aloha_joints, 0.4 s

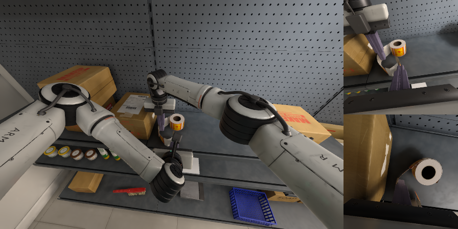R joints 88 -17 -92 34 -90 87 52, 545 89 932, 0 0 -100, -3 -100 0, 0. L joints 90 10 -118 124 -155 96 123, 460 16 936, 82 -3 -57, -3 -100 0, 0. Torso joints 392. Base. Head 5 41. Camera 154 7 1369, 75 6 -66, 8 -100 0
[1.564, 0.171, -2.054, 2.162, -2.702, 1.678, 2.151, 0.00, 1.534, -0.300, -1.612, 0.587, -1.566, 1.525, 0.913, 0.00, 0.392, 0.000, 0.000, 0.000, 0.080, 0.719]

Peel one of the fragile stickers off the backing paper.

[1.564, 0.171, -2.054, 2.162, -2.702, 1.678, 2.151, 0.00, 1.534, -0.300, -1.612, 0.587, -1.567, 1.525, 0.913, 0.00, 0.392, 0.000, 0.000, 0.000, 0.079, 0.718]
